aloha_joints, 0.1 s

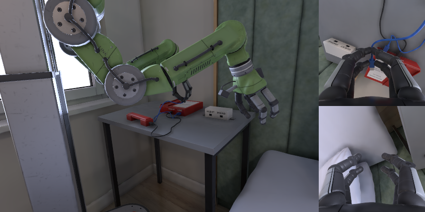R joints 12 -26 48 94 145 109 55, 490 -284 831, 41 -9 -91, 21 98 0, 46, tips 19 -31 147, 18 31 146, -18 31 147, -18 -31 147. L joints -12 -28 57 85 41 -122 6, 465 119 823, 26 -4 -96, -65 73 -20, 0, tips 18 3 147, 18 -6 147, -18 -11 146, -18 13 146. Torso joints 670. Base. Camera -4 -654 1007, 38 89 -23, 91 -41 -7
[-0.214, -0.493, 0.986, 1.488, 0.711, -2.122, 0.110, 0.00, 0.018, 0.003, 0.147, 0.018, -0.006, 0.147, -0.018, -0.011, 0.146, -0.018, 0.013, 0.146, 0.208, -0.459, 0.834, 1.634, 2.526, 1.909, 0.954, 0.36, 0.019, -0.031, 0.147, 0.018, 0.031, 0.146, -0.018, 0.031, 0.147, -0.018, -0.031, 0.147, 0.670, 0.000, 0.000, 0.000]

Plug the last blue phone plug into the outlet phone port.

[-0.308, -0.356, 0.997, 1.308, 0.741, -2.189, 0.161, 0.00, 0.018, -0.029, 0.125, 0.018, 0.037, 0.113, -0.018, 0.031, 0.116, -0.018, -0.030, 0.116, 0.209, -0.459, 0.833, 1.633, 2.527, 1.909, 0.953, 0.36, 0.019, -0.032, 0.147, 0.018, 0.030, 0.146, -0.018, 0.030, 0.147, -0.018, -0.031, 0.147, 0.670, 0.000, 0.000, -0.001]
